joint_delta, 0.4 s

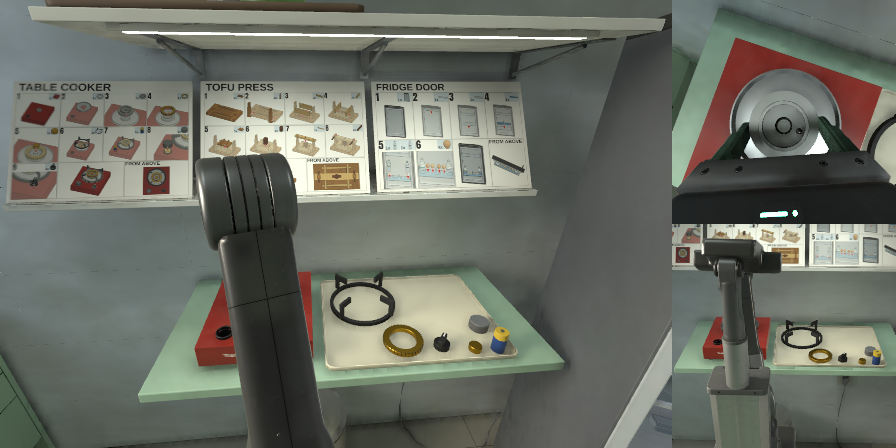R joints -17 36 75 4 46 -10, 665 133 111, 35 16 -92, 42 -91 0, 96. Torso joints 402. Base. Head -5 24. Camera -76 -7 619, 91 -8 -41, -9 -100 0

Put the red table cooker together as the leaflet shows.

R500506507501487499490 B500500500
